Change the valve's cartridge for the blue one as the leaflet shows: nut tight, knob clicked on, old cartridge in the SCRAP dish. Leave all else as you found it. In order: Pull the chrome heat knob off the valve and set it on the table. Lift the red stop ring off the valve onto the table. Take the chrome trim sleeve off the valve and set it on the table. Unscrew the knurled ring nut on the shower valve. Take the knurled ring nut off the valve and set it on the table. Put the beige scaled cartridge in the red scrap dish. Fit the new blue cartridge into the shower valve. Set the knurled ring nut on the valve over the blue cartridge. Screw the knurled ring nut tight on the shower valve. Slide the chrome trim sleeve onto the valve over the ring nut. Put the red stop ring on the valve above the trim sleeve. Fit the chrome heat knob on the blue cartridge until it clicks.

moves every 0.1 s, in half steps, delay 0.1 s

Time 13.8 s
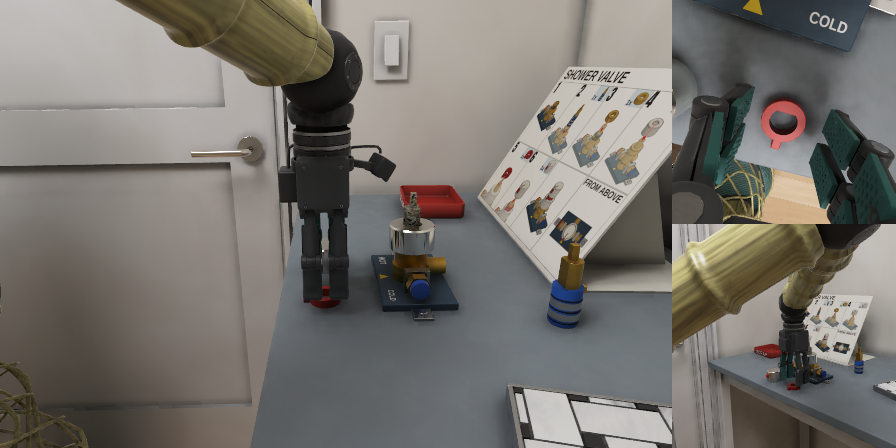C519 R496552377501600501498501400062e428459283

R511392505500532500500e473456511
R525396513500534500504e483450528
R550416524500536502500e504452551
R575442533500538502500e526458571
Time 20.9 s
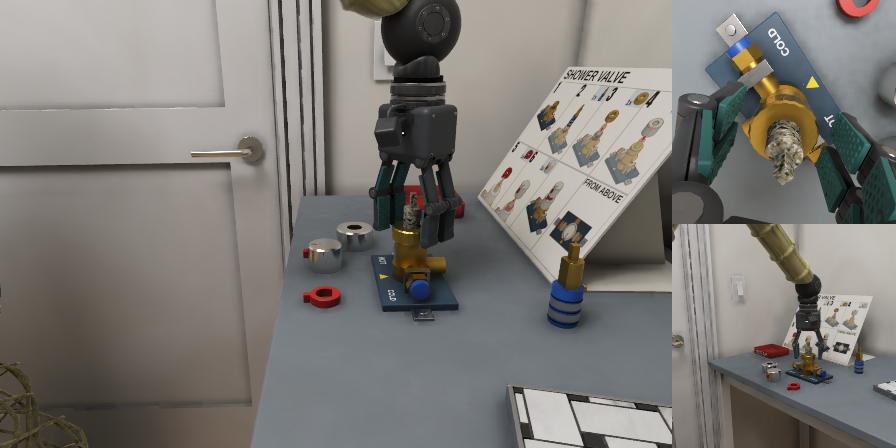C519 R524545388501600501437500578068e426419373

R500500500
hold
hold
hold
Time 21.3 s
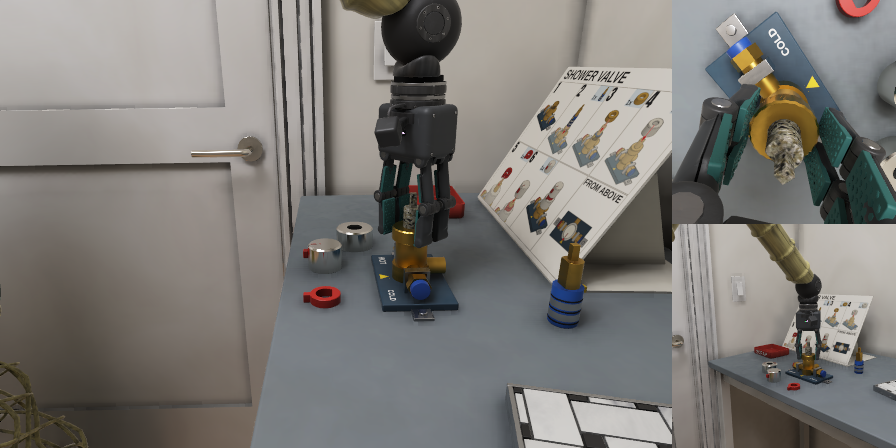C519 R524545388501600501437500578049e426419372

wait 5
R498500498500456500500
R498500498500412500500e513506425
R498500498500394500500
R498500500500394500500e517516405
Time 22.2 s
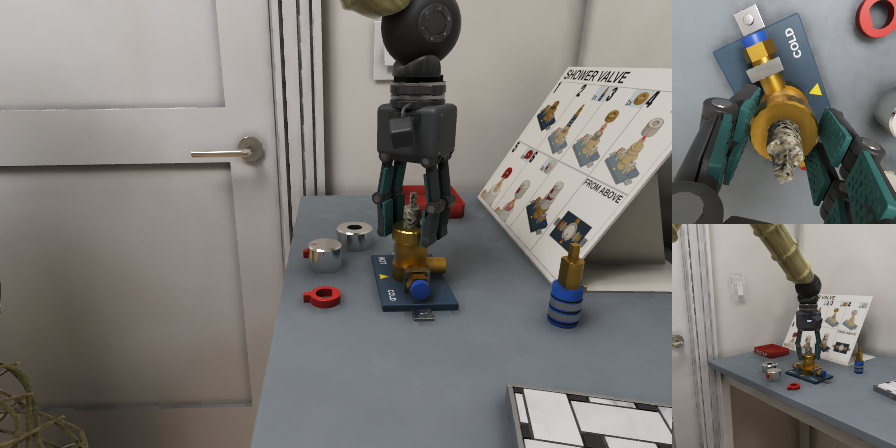C519 R524545388501600501411501546049e427420361

R500500500500394500500
R500500500500392500500e519528408
R500500500502392500500
R500500500502394500500
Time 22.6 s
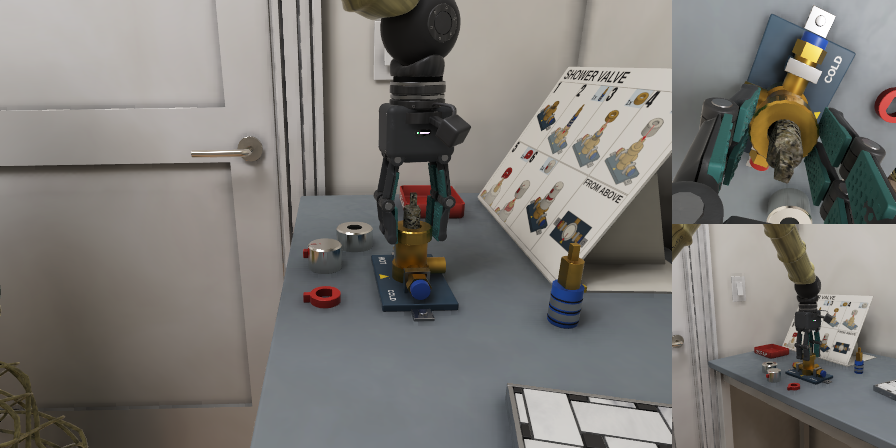C519 R524545388501600500405501468049e431426342

R500500500500394500500e521538418
R500500500500394500500
R500500500502394500500
R500500500500394500500e520548432
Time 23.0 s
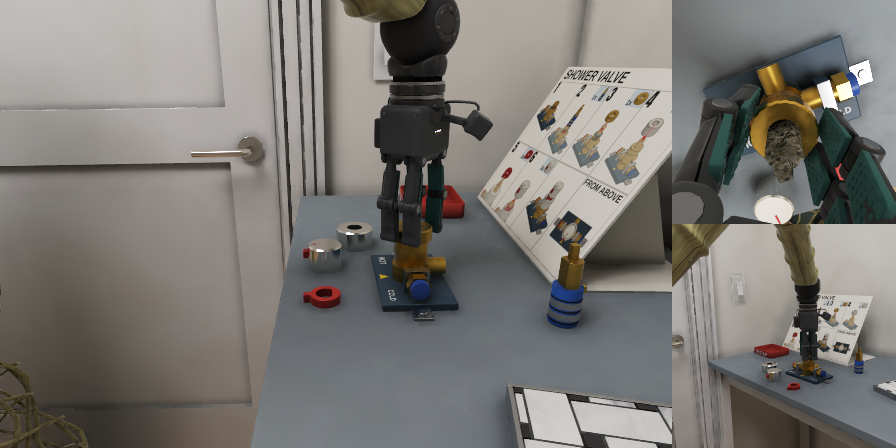C519 R524545388501600500457501410049e435434326

R500500500500394500500
R500500500500394500500e519550442
R500500500500394500500
R500500500500394500500e517548454
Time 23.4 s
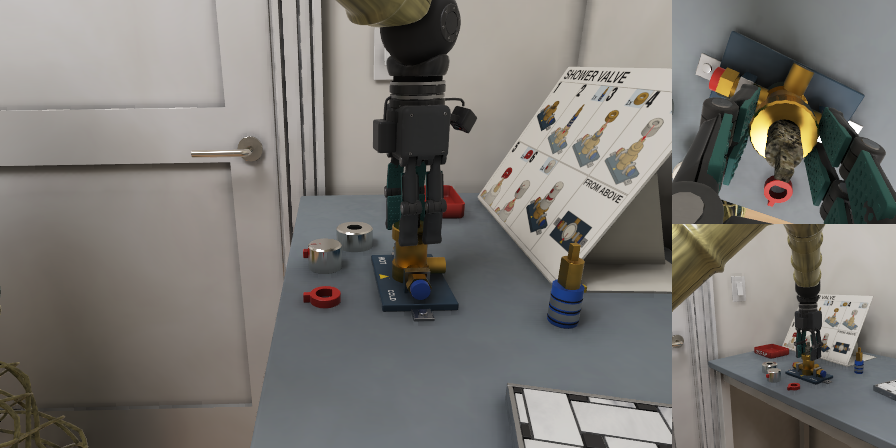C519 R524545388501600501535500406049e439444314

R500500500500394500500
R500500500500394500500e516546462
R500500500500394500500
R500500500500396500500e513542471
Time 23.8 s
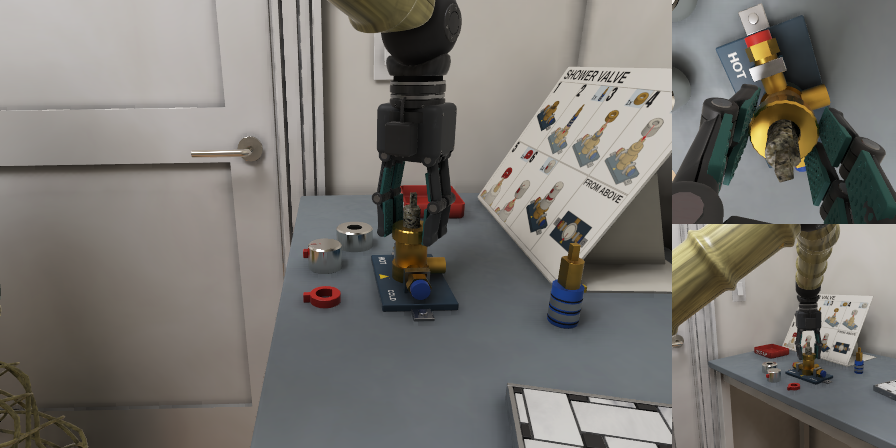C519 R524545388501600501592500460049e442453306

R500500502500396500500
R500500502500394500500e511538475
R500500502500394500500
R500500500500394500500e510536479
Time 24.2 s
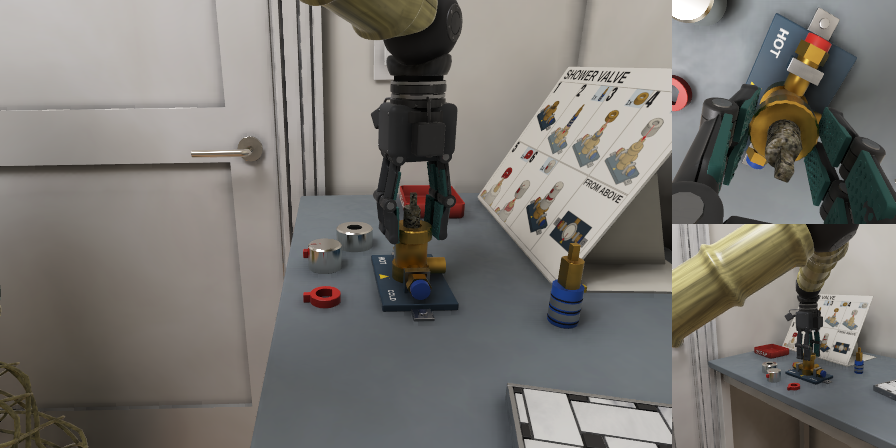C519 R524545388501600501593499537049e445461301

R500500500500394498500
R500498500500394498500
R500498502500394498500e508530485
R500498502500394498500
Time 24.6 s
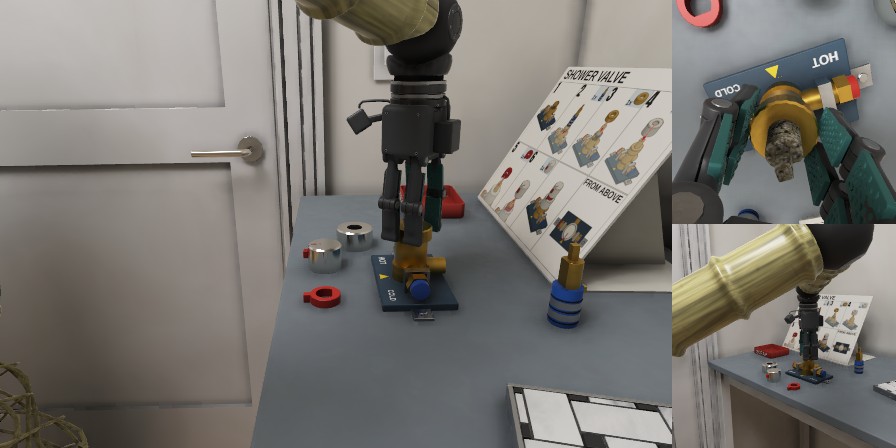C519 R524545388501600501538499592049e447468298

R500498502500394500500
R500498502500394500500e507526489
R500498502500394500500
R500498502500402498513
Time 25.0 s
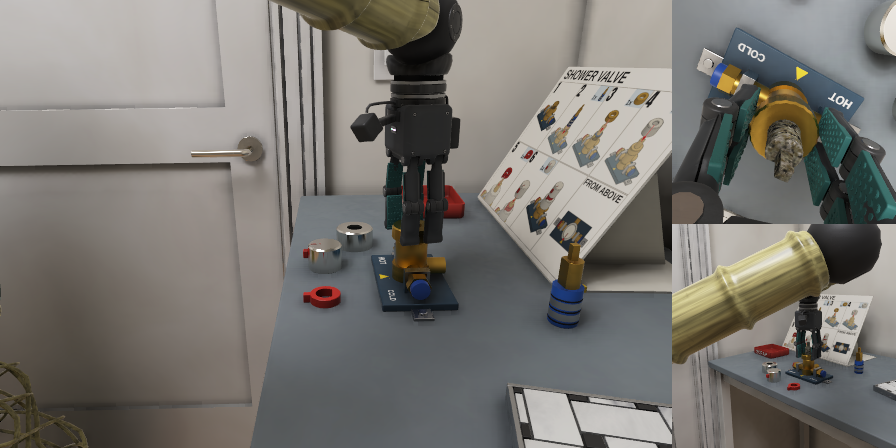C519 R524545388501600501460500592049e448473295

R500498502500440498500
R498500502500478500500
hold
hold
